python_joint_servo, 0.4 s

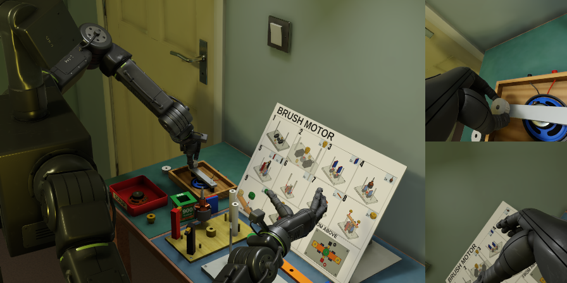R joints -6 53 -3 125 28 -5 121, 505 -220 250, 42 89 16, 90 -43 1, 81, tips 13 -10 103, 18 89 104, 3 90 105, -11 90 102, -24 88 86. L joints 110 48 -138 109 53 -67 119, 522 308 55, -1 0 -100, -71 -70 1, 10, tips 13 -24 104, 12 -56 105, 6 -36 59, -8 -34 53, -18 -33 48. Torso joints 671. Base. Camera -99 -1059 884, 40 80 -45, 90 -45 0
right.servo_j([-0.102, 0.925, -0.053, 2.175, 0.493, -0.095, 2.103])
right.gripper.move(0.081)
right.move_thumb(0.013, -0.010, 0.103)
right.move_index(0.018, 0.089, 0.104)
right.move_middle(0.003, 0.090, 0.105)
right.move_ring(-0.011, 0.090, 0.102)
right.move_little(-0.024, 0.088, 0.086)
left.servo_j([1.913, 0.841, -2.415, 1.904, 0.927, -1.175, 2.075])
left.gripper.move(0.010)
left.move_thumb(0.013, -0.024, 0.104)
left.move_index(0.012, -0.056, 0.105)
left.move_middle(0.006, -0.036, 0.059)
left.move_ring(-0.008, -0.034, 0.053)
left.move_little(-0.018, -0.033, 0.048)
torso.move(0.671)
base.move(0.000, 0.000, 0.000)

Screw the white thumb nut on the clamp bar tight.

right.servo_j([-0.099, 0.924, -0.057, 2.172, 0.492, -0.094, 2.102])
left.servo_j([1.762, 1.174, -2.197, 1.887, 0.949, -0.629, 0.908])
left.gripper.move(0.000)
left.move_thumb(0.014, -0.038, 0.099)
left.move_index(0.016, -0.036, 0.098)
left.move_middle(0.006, -0.036, 0.055)
left.move_ring(-0.008, -0.034, 0.051)
left.move_little(-0.017, -0.033, 0.045)
base.move(0.000, 0.000, -0.001)
